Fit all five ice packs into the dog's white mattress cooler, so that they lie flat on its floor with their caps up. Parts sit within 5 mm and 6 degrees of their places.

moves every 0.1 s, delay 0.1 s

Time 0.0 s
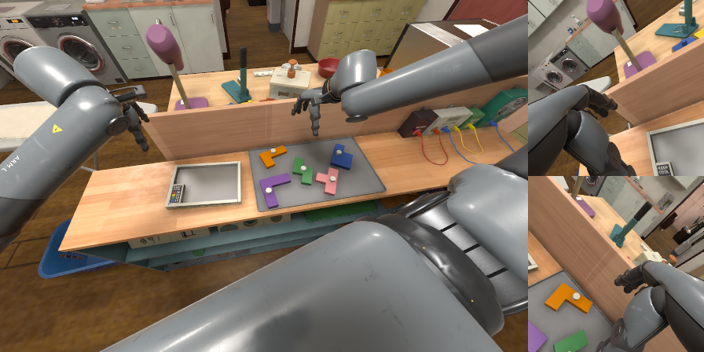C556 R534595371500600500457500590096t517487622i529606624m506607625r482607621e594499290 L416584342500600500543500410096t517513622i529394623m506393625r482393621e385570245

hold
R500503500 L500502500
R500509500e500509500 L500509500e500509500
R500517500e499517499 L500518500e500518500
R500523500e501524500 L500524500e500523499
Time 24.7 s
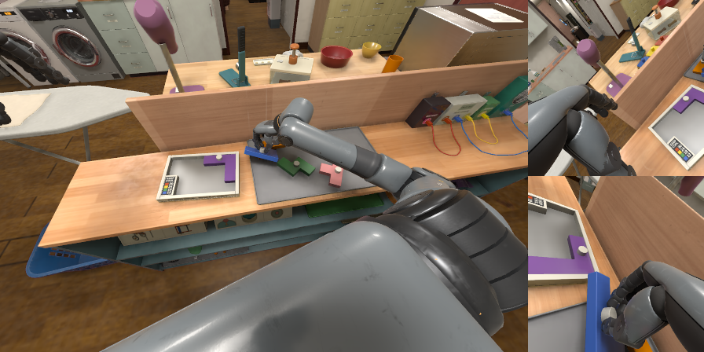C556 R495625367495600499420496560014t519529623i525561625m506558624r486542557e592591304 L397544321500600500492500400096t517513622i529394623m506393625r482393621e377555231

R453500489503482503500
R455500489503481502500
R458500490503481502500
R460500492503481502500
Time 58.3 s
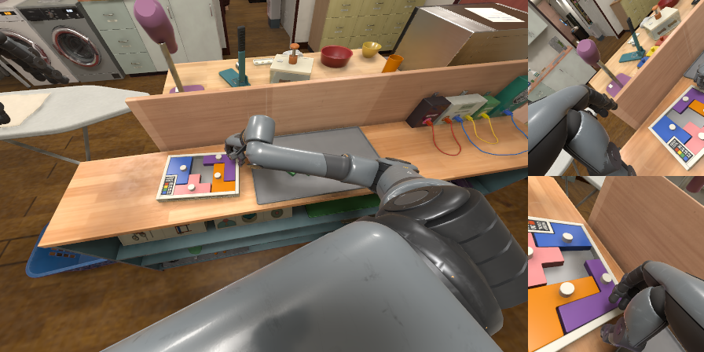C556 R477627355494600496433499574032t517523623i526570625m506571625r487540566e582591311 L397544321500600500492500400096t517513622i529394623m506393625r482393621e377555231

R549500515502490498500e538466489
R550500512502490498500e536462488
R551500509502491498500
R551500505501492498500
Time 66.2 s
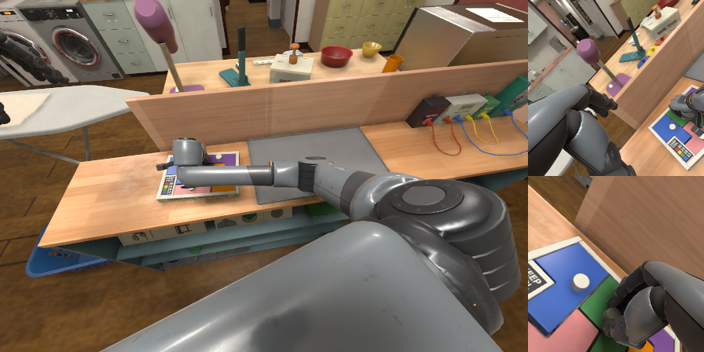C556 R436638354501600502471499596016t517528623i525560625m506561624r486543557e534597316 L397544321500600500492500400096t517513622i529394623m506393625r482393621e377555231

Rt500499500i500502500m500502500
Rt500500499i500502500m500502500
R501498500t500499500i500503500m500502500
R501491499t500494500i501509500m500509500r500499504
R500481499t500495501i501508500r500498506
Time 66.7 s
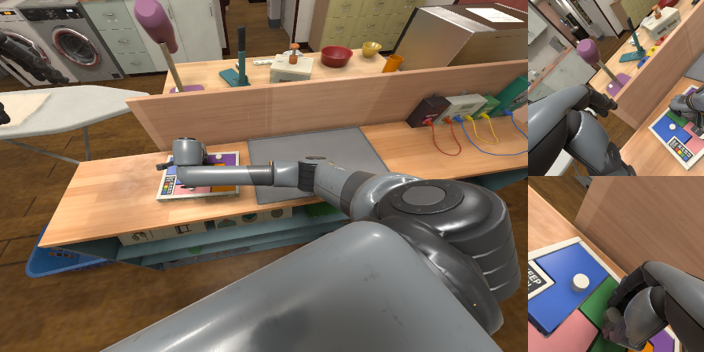C556 R437638354500600502471499596021t516526623i525563625m506564625r486543557e534596316 L397544321500600500492500400096t517513622i529394623m506393625r482393621e377555232

R501468496t500498500m500505500r500498507
R502458491m500502500r500499505e499490508
R503455484t500495500i501506500m500506500r500500504e498490508
R503459479t500493500i501507500m500507500
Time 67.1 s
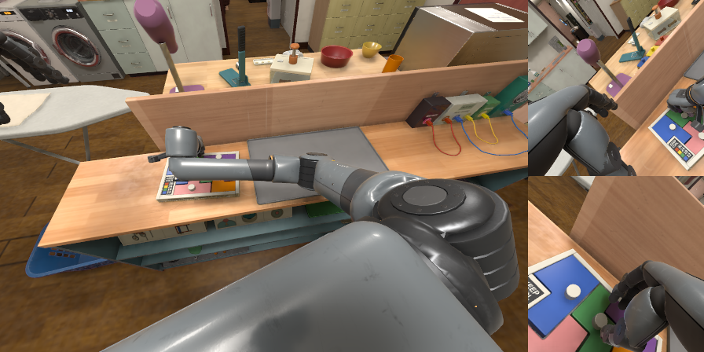C556 R437625352500600502471498596033t516522623i526571625m506571625r487540564e534594319 L397544321500600500492500400096t517513622i529394623m506393625r482393621e377555231

R503471480m500506500
R502483483
R501492490
hold
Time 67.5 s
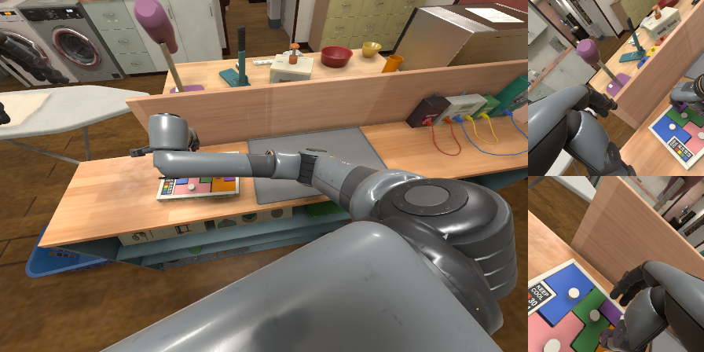C556 R438611344500600502471498596046t516515623i526578625m506578625r487540566e532592320 L397544321500600500492500400096t517513622i529394623m506393625r482393621e377555232

hold
hold
hold
hold
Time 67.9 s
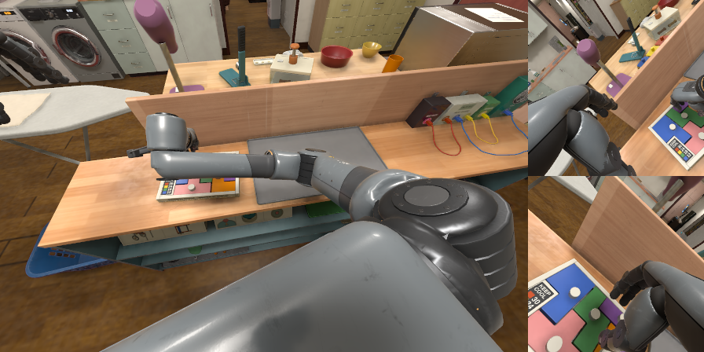C556 R438611343500600501471499596047t516515623i526578625m506579625r487541566e532592319 L397544321500600500492500400096t517513622i529394623m506393625r482393621e377555231

hold
hold
hold
hold
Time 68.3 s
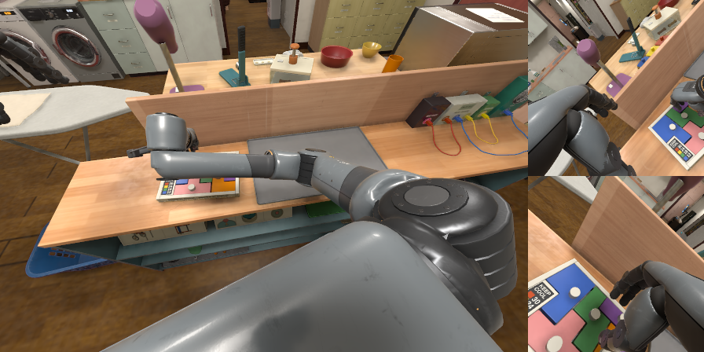C556 R438611343500600501471499596047t516515623i526578625m506579625r487541566e532592319 L397544321500600500492500400096t517513622i529394623m506393625r482393621e377555232

hold
hold
hold
hold
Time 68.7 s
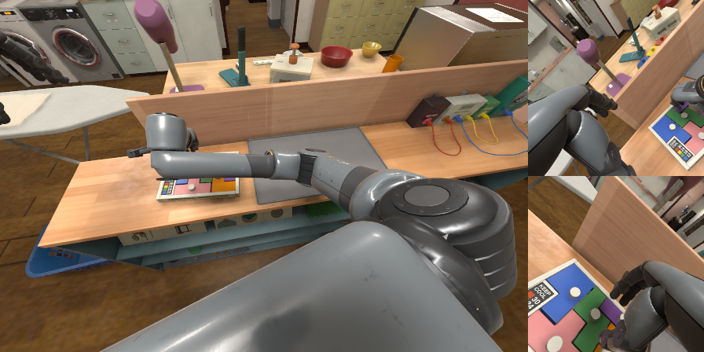C556 R438611343500600501471499596047t516515623i526578625m506579625r487541566e532592319 L397544321500600500492500400096t517513622i529394623m506393625r482393621e377555232

done
